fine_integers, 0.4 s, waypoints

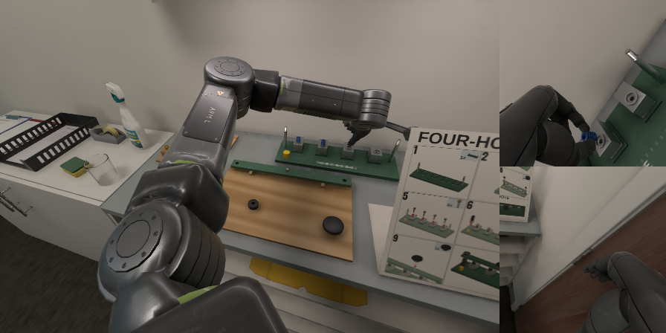R 348 -363 311, 0 0 -100, 100 0 0, 96, tips 15 -12 123, 21 106 124, 4 106 125, -13 107 122, -28 104 102. L 590 440 83, 2 31 -95, -87 -45 -17, 2, tips 15 -35 124, 16 -59 125, 7 -44 67, -10 -42 59, -22 -40 54. Base. Head 62 39. Camera 72 76 493, 31 69 -66, 88 -47 -7
34833,-36312,31117,-22205,-22205,1,9600,1495,-1196,12309,2111,10564,12424,395,10618,12530,-1255,10668,12163,-2815,10435,10223,58999,43987,8298,-24553,14540,1985,159,1543,-3477,12424,1605,-5874,12536,671,-4396,6678,-1020,-4169,5900,-2175,-4035,5388,0,0,0,10852,6837

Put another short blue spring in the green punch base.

34837,-36301,31117,-22211,-22210,-8,9600,1493,-1193,12310,2112,10562,12425,394,10616,12531,-1256,10666,12164,-2816,10434,10224,58818,44109,8306,-24554,14536,1983,0,1614,-4136,12239,1688,-5296,12358,661,-4384,6744,-1049,-4111,5956,-2122,-4005,5439,-6,7,1,10824,6832
